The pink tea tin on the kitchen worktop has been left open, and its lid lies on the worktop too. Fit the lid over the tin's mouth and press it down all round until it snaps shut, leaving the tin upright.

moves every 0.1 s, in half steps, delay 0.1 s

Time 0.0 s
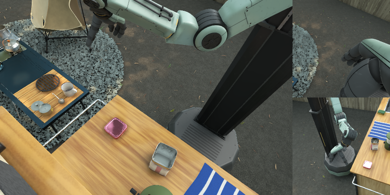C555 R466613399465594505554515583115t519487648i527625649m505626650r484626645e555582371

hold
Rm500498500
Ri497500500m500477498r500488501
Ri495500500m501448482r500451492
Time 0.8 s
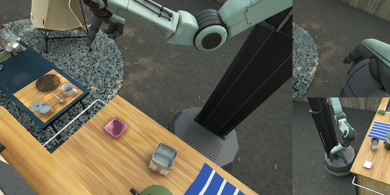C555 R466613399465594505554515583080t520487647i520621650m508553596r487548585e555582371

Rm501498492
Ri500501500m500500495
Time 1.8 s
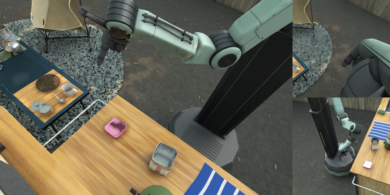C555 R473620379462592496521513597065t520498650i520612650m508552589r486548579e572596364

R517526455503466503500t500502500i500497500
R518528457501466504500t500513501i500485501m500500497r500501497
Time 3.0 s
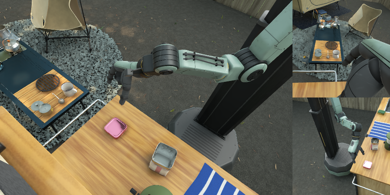C555 R483643352467590473445504583065t520499649i520614650m508552590r487549580e603611367

R512556468501466504500
R512562468501466504500
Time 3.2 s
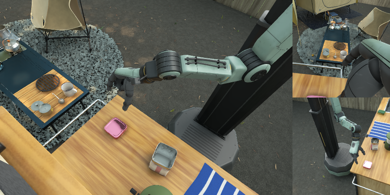C555 R484649348469590470434503575065t520498649i520614650m508552590r487549580e607612368

R511562472501470504500
R510558475501476504500
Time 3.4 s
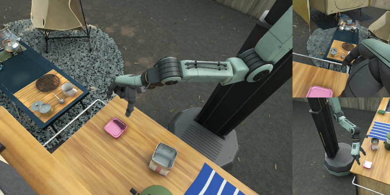C555 R485656345472590467425501567065t520498649i520614650m508552590r487549580e610612369

R506540483501486502500
hold
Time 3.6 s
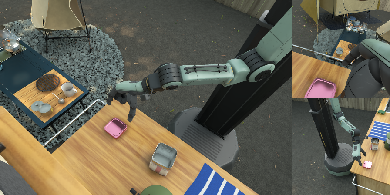C555 R486661342474590466421500562065t520499649i520614650m508552590r487549580e611612369

hold
R501500502500500500500
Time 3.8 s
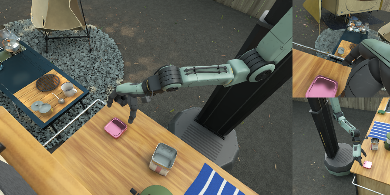C555 R486661342473590466421500562065t520499649i520614650m508552590r487549580e611612369

hold
R499504496
